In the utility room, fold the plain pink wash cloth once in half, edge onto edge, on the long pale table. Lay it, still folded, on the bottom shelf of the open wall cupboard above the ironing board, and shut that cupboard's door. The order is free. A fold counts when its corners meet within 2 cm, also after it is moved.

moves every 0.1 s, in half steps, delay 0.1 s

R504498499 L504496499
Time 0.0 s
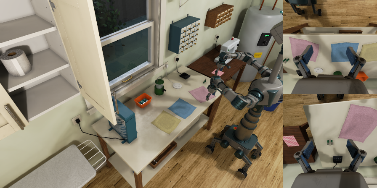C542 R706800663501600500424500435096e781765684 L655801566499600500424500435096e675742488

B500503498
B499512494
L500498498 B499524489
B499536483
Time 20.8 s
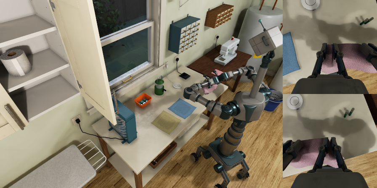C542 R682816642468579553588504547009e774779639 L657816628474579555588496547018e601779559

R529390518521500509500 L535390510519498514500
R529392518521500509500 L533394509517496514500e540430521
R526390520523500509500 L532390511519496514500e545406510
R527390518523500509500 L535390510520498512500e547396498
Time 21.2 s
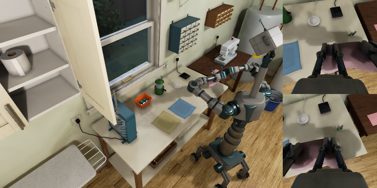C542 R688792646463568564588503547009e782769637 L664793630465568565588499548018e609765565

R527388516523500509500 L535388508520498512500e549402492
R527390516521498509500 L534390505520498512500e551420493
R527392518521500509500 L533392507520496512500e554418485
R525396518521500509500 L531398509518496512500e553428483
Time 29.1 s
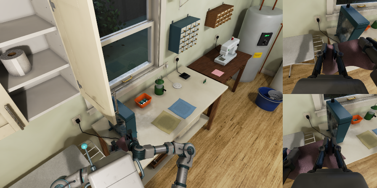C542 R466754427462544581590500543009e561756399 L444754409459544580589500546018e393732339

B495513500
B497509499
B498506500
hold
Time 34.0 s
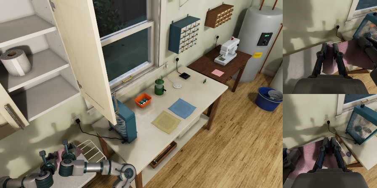C542 R383740405474544586596500529009e469749364 L359740390471543585595500532018e297723329

R498458498e498470502 L498458498e500466502
R498454498e496466501 L498454498e500464500
R497456497e496468501 L497456497e500466502
R497456497e496468501 L497456495e500466502
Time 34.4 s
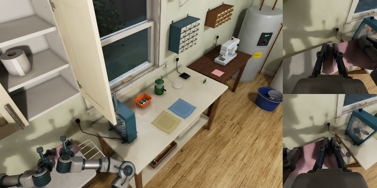C542 R384731405474544586596500529009e468742364 L359732390471543586595500532018e297715328

R498456498e498468502 L499456496e502466502
R498454498e498468502 L498454498e502464502
R499456496e498466502 L498458498e502464502
R497456495e498466502 L497456497e500464502
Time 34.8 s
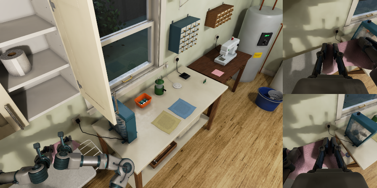C542 R383723405474544586596500529009e467734364 L359722391471543586595500532018e297707328

R497456497e498466502 L497456495e500464502
R498458498e498468502 L497458495498500500500e501466504
R498456498e498468502 L498458498e501466504
R498454498e495468503 L498454498e502464502
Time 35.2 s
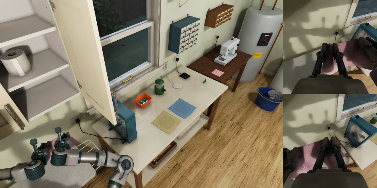C542 R383714405474544586596500529009e467726364 L359714390471543585595500532018e297698329

R498458498e497468503 L499456496e501466504
R499458496e498468502 L497458495e501466504
R497456495e498468502 L498458498e501466504
R497456497e495468503 L498458498e501466504
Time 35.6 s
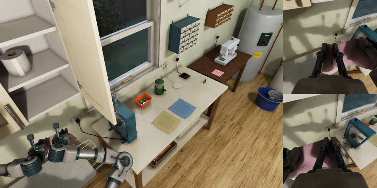C542 R383705405474544586596500529009e466719365 L359705391471544585595501532018e297691329

R498458498e497468503 L499456496e501466504
R498458498e497468503 L497456495e499466504
R497454495e495468503 L497456495e501466504
R497456495e495468503 L498458498e501466504
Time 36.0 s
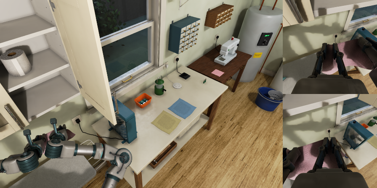C542 R383697405474544586596500529009e466711365 L359696391471544585595500532018e297683329

R499458496e495472503 L498460498e501468506
R499464496e497474503 L499464496e500470508
R498472498e497480503 L497472495e498476508
R498480498 L497480495e499488506
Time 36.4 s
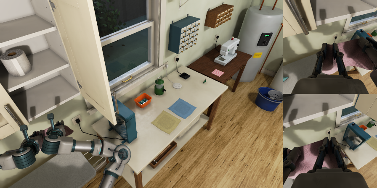C542 R383688405474544586596500529009e465704366 L359688391471544585595500532018e297675330

hold
hold
hold
hold
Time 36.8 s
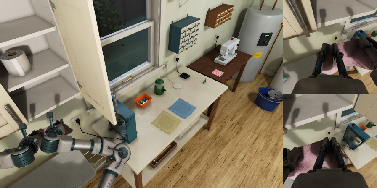C542 R383686405474544586596500529009e465703366 L359687391471544585595500532018e297673331

hold
R506482511502498500500 L507482508502496500500e517484496
R512466529502494500500 L515466524502494500500e537468492
R523450546504492501500 L526450538504490501500e556468496
R529442555505490503500 L535442546506490501500e569476501
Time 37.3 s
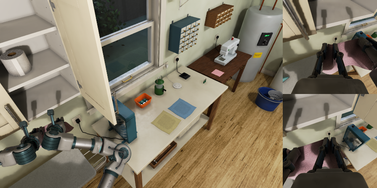C542 R384683408473544586595500531009e466702366 L360683393469543585594500534018e301670330

R532438560505488503500 L538438551505488503500
R530438560506488501500 L536436551505488503500
R529438557506488501500 L535436548508490502500
R525440555505488503500 L531438546508490502500
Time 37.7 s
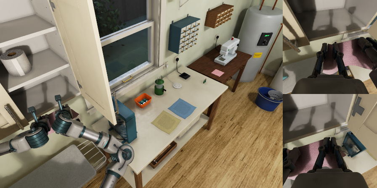C542 R391672422465541584592500538009e469701364 L368672405461541582591501542018e317665330

R517450543505490503500 L523450536506492501500
R512464529504494501500 L514462521506494501500
R503478513 L504478509
hold
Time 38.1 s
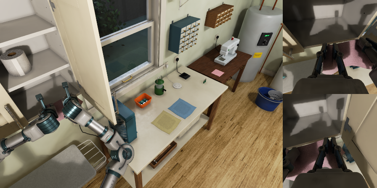C542 R397662432458538582589500545009e468698364 L375662414456538581588500548018e334665328

R493496494502500500500
hold
L497496495
L499496496
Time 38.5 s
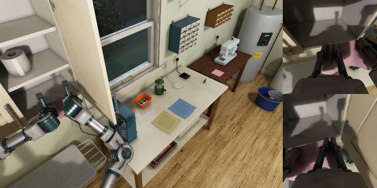C542 R396661433458538583589500545009e468698364 L374661414455537581588500548018e334665328

R503496497
hold
hold
hold
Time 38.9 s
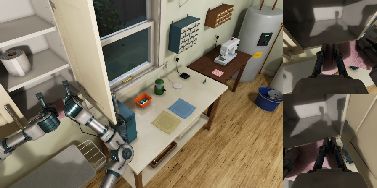C542 R397661433458538583589500545009e468698364 L375661414455537581588500548018e335665328

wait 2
R494498499 L493498496500498500500
R478506507500496498500 L478508507500494500500
R458516522500492498500 L459518520500492500500
R446522531500490500500 L446524531500490500500
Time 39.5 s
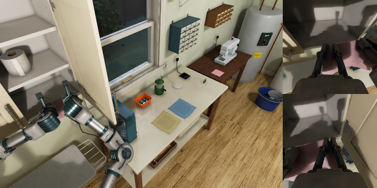C542 R395662434457538582589500546009e467698364 L373662415454537581587500550018e334665328

R441524536502490500500 L441526534500490500500
R443524537502490500500 L443526535500488500500
R447524538502490500500 L446524533500488500500
R454522535502492500500 L452522533500492500500
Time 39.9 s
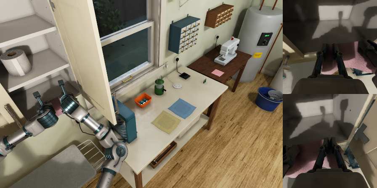C542 R384668442451538579585500553008e460701368 L362668423448537577583500556018e331670332

R457522536500494498500 L456520533502496500500
R457522536 L457522536
R457520536 L457520536500500500500
R460518534 L458518534
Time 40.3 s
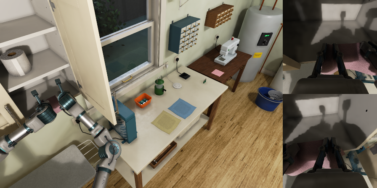C542 R375673451448538576582500557008e451702370 L353673432445537574580500560018e329674335

R462514535 L460514532
R462512533 L463512531
R463510531 L463510529
R465510529 L465510527
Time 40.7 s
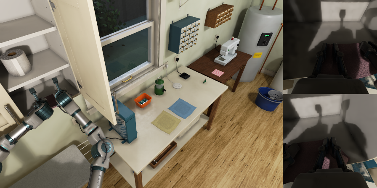C542 R367677460448538576582499557008e442702372 L344677441445538574580500560018e329678337

R470510526 L468508524
R470510524 L471506522
R475508521 L475506519
R483506513 L484504509
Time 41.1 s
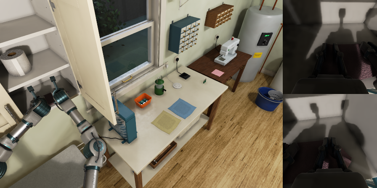C542 R360680466448538576582499557008e432700372 L338680447445538574580500560018e333682338

L492504500
hold
hold
hold
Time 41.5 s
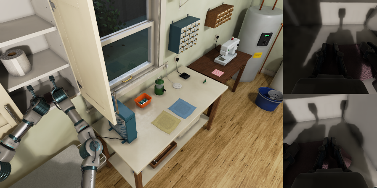C542 R359680468448538576582499557008e429699371 L336680449445537574580500560018e336684338

R501500504500504500519 L492500490500496500512
R506496510500508500540 L485496484500492500529
R510492510500508500500 L484492480500492500500
R511490506500508500500 L482492478500492500500
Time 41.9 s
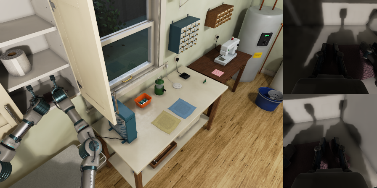C542 R360680470450538578584500554036e428698371 L335680449442537572578500562018e336684338

R506490499 L488492481
R504490493 L496492483
R512486480 L509488475
R523478468 L524482466
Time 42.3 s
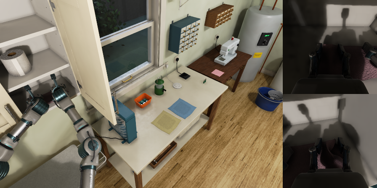C542 R361679471452538579586499551048e428697371 L334678447440537571576500564047e334682338

R529474459 L531478462
R532474456500498500500 L534478458e504480491
R538476449 L542478450500502500500e500474490
R544478440500496500500 L549480443
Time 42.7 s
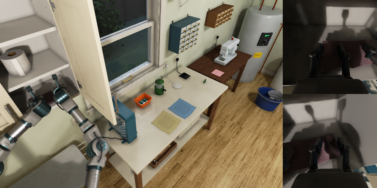C542 R368674463452537580586499552048e438698371 L341674440440537571577500564047e332678336

R549480435 L556482440
R551478433500496500500 L558480439498502498500
R552476429498494500500 L565478438498504500500
R551474427498494500500 L562476442500506500500
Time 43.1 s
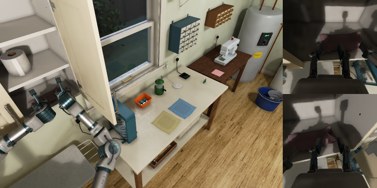C542 R379670450451537579584499553048e452701370 L354670428442537572578500562047e331672333

R543474434498494500500 L556478449
R530478447 L543482460500504500500
R513486470 L524488476
R500494490500498500500
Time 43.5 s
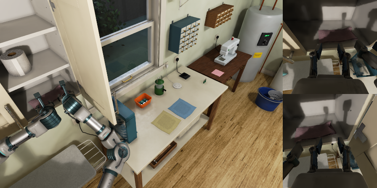C542 R388666438448537577583500556048e463701366 L366666418444537575580500560047e334668330

hold
hold
hold
hold
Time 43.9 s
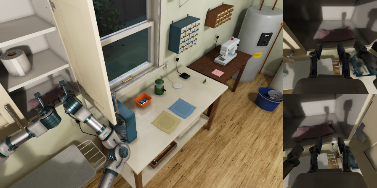C542 R387666438448537577583500557048e464701366 L365666419445537574580500560047e335668330

R498492491 L500496492
L500496492
hold
hold
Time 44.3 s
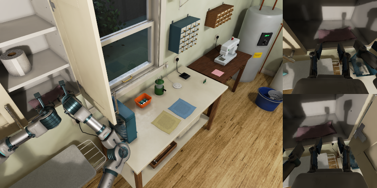C542 R387665437448537577583500557048e464701366 L366665418445537575580500560047e335668330

hold
R519486478502500500490 L504504470500504500500
R543474460505502503474 L511510441502508500500
R566462443509504506500 L514514415502512500500e443478490
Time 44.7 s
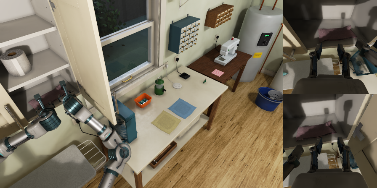C542 R390664435448536577583500556042e465701366 L367667415446537576581500558047e333668330

R574458432509504506475 L513520401504514501505e442462475
R577456429509502506500 L504526395504514501500e445448460
R572454430507500506494 L493534398505514503516e454442447
R571454429507496506500 L482540402507510504500e465440437
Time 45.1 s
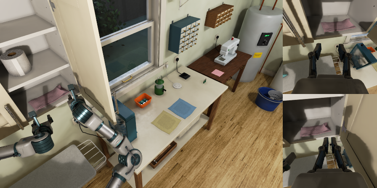C542 R406656422448528581584500554007e478701359 L369671395454533583587499549055e320659325

R567452428507492506500 L475544407509506506518e479442434
R567450427507490506500 L470546410511504506500e483456445
R565450426507488506500 L466548413511504504516e491464449
R565450428505488505500 L460550418509504504500e490474459
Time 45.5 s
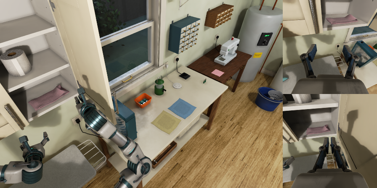C542 R421646407443522579581500559007e490701351 L365681376458523588590499543080e313647311

R565450426507488506493 L457552423509504506511e489484475
R569452429507488506500 L460542440507502504500
R572458434507488504500 L468530458505500503500
R583462448505488503500 L482516478
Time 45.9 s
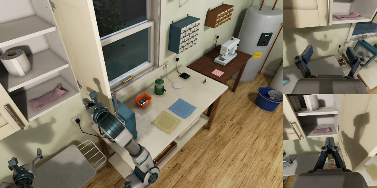C542 R436636392435515575576500565000e498701342 L357691362461515591592499540096e310643305

R594468461505488505500 L494504490500500500500
R600474481503490505500 L498498498
R600476501503490503500
R589480532503492503500
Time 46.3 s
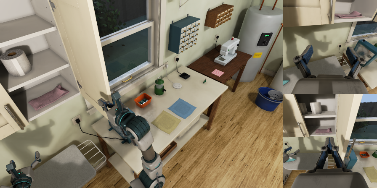C542 R456631385429510570570500571000e503702335 L356693360461514591592500540096e309643304

R571486560502494500500
R552488581500496500500
R530490588
R487494581
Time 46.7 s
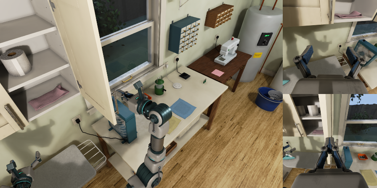C542 R472628398425509566566500575000e500699338 L356693360461515591592500540096e309643304

R447496564
R431496542
R439496526
R463496510
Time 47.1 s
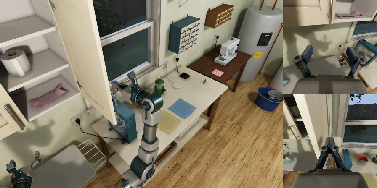C542 R463628411425509566566500575000e494695345 L356693361461515591592500540096e308643304

R485496501500500500500
hold
hold
hold
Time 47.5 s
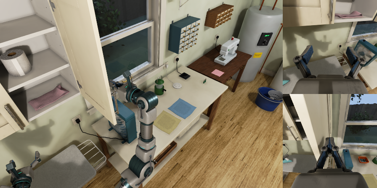C542 R460628413425509566566500575000e492695347 L356693360461515591592500540096e309643304

hold
L497498497
R497498497 L496500499
hold
hold
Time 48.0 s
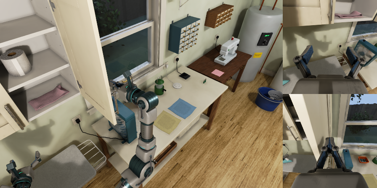C542 R460628413425509566566500575000e492696347 L356693361461515591592500540096e309643305

L499496496
hold
R489496485
R472496469
R458496456502502500500
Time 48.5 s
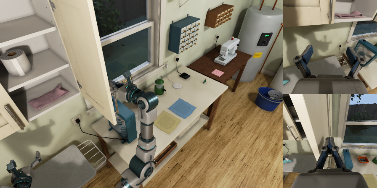C542 R460628412425509566566500575000e492696346 L356693361461515591592500540096e309643305

R452496449
R442496447500502500500
R426496443500504500500
R416496443500504500500
